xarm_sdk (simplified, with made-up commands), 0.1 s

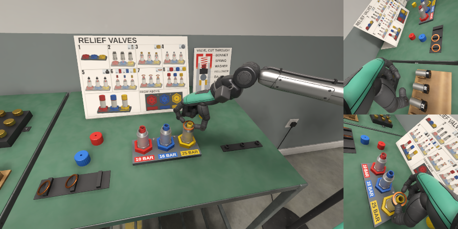R 475 -240 86, -8 12 -99, 82 57 1, 19, tips 17 23 107, 17 69 108, 7 44 66, -10 41 59, -22 40 53. L 521 361 152, 0 0 -100, -51 86 0, 13, tips 17 -27 107, 17 -67 108, 6 -43 74, -10 -41 66, -22 -40 59. Base. Head -22 31. Camera 150 -33 433, 71 -32 -63, -37 -93 6
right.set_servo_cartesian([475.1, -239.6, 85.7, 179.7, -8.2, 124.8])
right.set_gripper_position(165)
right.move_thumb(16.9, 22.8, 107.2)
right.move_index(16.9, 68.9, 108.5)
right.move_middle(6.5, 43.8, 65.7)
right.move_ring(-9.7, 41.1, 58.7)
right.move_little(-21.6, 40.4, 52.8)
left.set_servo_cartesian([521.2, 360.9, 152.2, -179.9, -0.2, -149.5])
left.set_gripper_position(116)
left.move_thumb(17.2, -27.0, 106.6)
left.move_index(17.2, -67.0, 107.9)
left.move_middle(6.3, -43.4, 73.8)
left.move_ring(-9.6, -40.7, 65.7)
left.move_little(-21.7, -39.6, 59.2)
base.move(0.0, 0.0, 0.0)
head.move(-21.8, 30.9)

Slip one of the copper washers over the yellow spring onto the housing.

right.set_servo_cartesian([475.8, -240.9, 83.3, 179.9, -8.1, 124.8])
right.set_gripper_position(33)
right.move_thumb(17.0, 27.3, 105.7)
right.move_index(18.1, 63.9, 106.9)
right.move_middle(6.5, 43.9, 66.3)
right.move_ring(-9.8, 40.7, 58.9)
right.move_little(-21.2, 40.3, 53.4)
left.set_servo_cartesian([521.3, 360.7, 152.2, -180.0, -0.2, -149.5])
left.move_index(17.0, -66.8, 107.9)
left.move_middle(6.3, -43.6, 73.2)
left.move_ring(-9.6, -40.7, 65.2)
left.move_little(-21.5, -39.6, 59.3)
base.move(0.0, 0.1, 0.0)
head.move(-21.7, 30.9)
